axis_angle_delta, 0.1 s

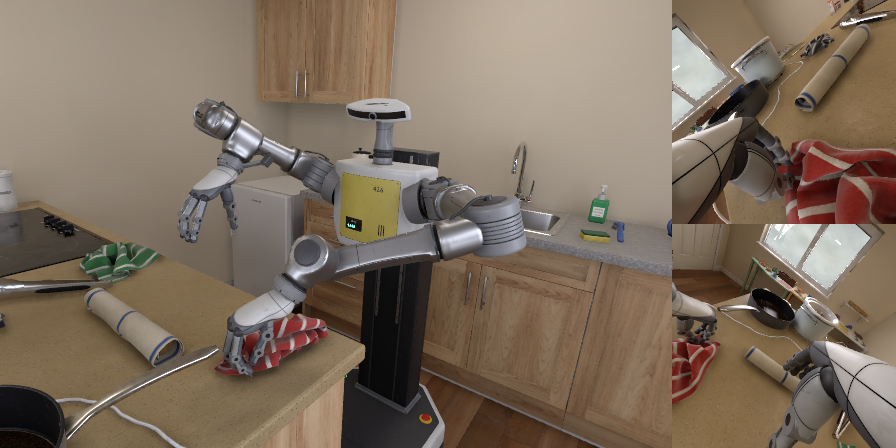R 627 -98 1113, 0 0 -100, 100 0 0, 104, tips 9 -10 133, 25 112 135, 7 113 135, -11 114 131. L 738 146 935, 6 -3 -100, -90 42 -7, 1, tips 18 -44 132, 25 -60 134, 7 -61 134, -11 -58 132. Base. Camera 1162 657 1400, -77 -58 -28, -61 79 4

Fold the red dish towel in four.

right position: 0.0 -0.6 0.0; thumb: 0.0 0.0 0.0; index: 0.0 0.0 0.0; middle: 0.0 0.0 0.0; ring: 0.0 0.0 0.0
left position: -0.3 -0.1 1.2; gripper: 0.0; thumb: 0.0 -0.8 -0.3; index: -0.1 0.6 -0.2; middle: 0.0 0.1 -0.1; ring: 0.0 0.0 0.0
base: 0.0 0.0 0.0
